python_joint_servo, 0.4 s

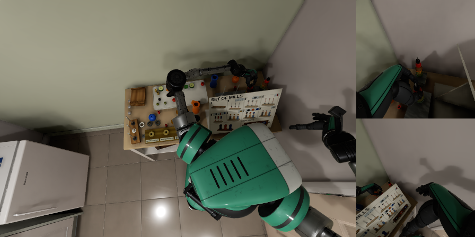R joints 23 133 38 129 130 -65 99, 328 -108 439, 16 52 -84, 87 -47 -13, 96, tips 15 -12 123, 21 106 124, 4 106 125, -13 107 122, -28 104 102. L joints 117 54 -118 97 109 -35 31, 570 142 170, -11 -45 -89, -98 22 1, 11, tips 16 -29 125, 16 -65 126, 7 -44 67, -10 -41 61, -21 -41 55. Torso joints 275. Base. Camera -104 110 1070, 24 28 -93, 59 -80 -9
right.servo_j([0.403, 2.324, 0.668, 2.257, 2.270, -1.137, 1.731])
right.gripper.move(0.096)
right.move_thumb(0.015, -0.012, 0.123)
right.move_index(0.021, 0.106, 0.124)
right.move_middle(0.004, 0.106, 0.125)
right.move_ring(-0.013, 0.107, 0.122)
right.move_little(-0.028, 0.104, 0.102)
left.servo_j([2.042, 0.945, -2.054, 1.686, 1.901, -0.610, 0.541])
left.gripper.move(0.011)
left.move_thumb(0.016, -0.029, 0.125)
left.move_index(0.016, -0.065, 0.126)
left.move_middle(0.007, -0.044, 0.067)
left.move_ring(-0.010, -0.041, 0.061)
left.move_little(-0.021, -0.041, 0.055)
torso.move(0.275)
base.move(0.000, 0.000, 0.000)

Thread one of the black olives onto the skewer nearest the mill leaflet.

left.servo_j([1.889, 0.924, -1.926, 1.566, 2.093, -0.682, 0.177])
left.gripper.move(0.029)
left.move_thumb(0.015, -0.016, 0.125)
left.move_index(0.015, -0.077, 0.126)
left.move_middle(0.007, -0.044, 0.073)
left.move_ring(-0.010, -0.040, 0.065)
left.move_little(-0.022, -0.041, 0.058)
